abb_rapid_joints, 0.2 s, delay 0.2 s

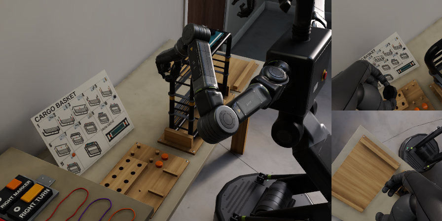R joints 135 72 -101 115 -76 98 37, 430 -347 393, 79 8 -61, -61 -6 -79, 41, tips 15 19 124, 24 75 125, 6 75 125, -10 40 66, -21 39 60. L joints 109 86 -64 126 88 -96 43, 362 366 399, 1 0 -100, -100 -8 -1, 14, tips 15 -26 125, 15 -65 126, 7 -45 63, -10 -42 56, -22 -42 51. Torso joints 243. Base. Camera -310 1408 1180, 44 -67 -60, -83 -55 0
T_ROB_R: MoveAbsJ [135.2,72.1,-100.8,114.6,-76.4,97.8,37.4], vmax, fine, tool0;
T_ROB_R: g_MoveTo 41.5;
T_ROB_R: Set_thumb [15.1,18.5,124.2];
T_ROB_R: Set_index [23.8,74.7,125.2];
T_ROB_R: Set_middle [5.8,75.2,125.1];
T_ROB_R: Set_ring [-9.6,40.5,65.9];
T_ROB_R: Set_little [-21.4,38.7,59.7];
T_ROB_L: MoveAbsJ [109.2,86.0,-63.8,125.8,88.5,-95.5,43.1], vmax, fine, tool0;
T_ROB_L: g_MoveTo 14.1;
T_ROB_L: Set_thumb [15.1,-25.9,124.5];
T_ROB_L: Set_index [15.1,-65.4,125.7];
T_ROB_L: Set_middle [6.8,-44.7,62.7];
T_ROB_L: Set_ring [-9.7,-42.2,56.3];
T_ROB_L: Set_little [-21.8,-41.6,51.1];
Set_torso [243.1];
Set_base [0.0,0.0,0.0];

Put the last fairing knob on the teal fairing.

T_ROB_R: MoveAbsJ [135.2,72.1,-100.7,114.5,-76.4,97.9,37.4], vmax, fine, tool0;
T_ROB_R: g_MoveTo 42.2;
T_ROB_R: Set_thumb [14.8,17.9,124.6];
T_ROB_R: Set_index [23.8,75.1,126.0];
T_ROB_R: Set_middle [5.7,75.8,125.0];
T_ROB_R: Set_ring [-9.7,40.6,65.5];
T_ROB_R: Set_little [-21.2,38.6,59.7];
T_ROB_L: MoveAbsJ [122.7,66.8,-71.8,126.3,87.2,-112.7,76.0], vmax, fine, tool0;
T_ROB_L: g_MoveTo 0.3;
T_ROB_L: Set_thumb [16.1,-38.8,121.5];
T_ROB_L: Set_index [16.6,-53.0,122.5];
T_ROB_L: Set_ring [-9.8,-42.4,56.1];
T_ROB_L: Set_little [-21.3,-41.1,51.5];
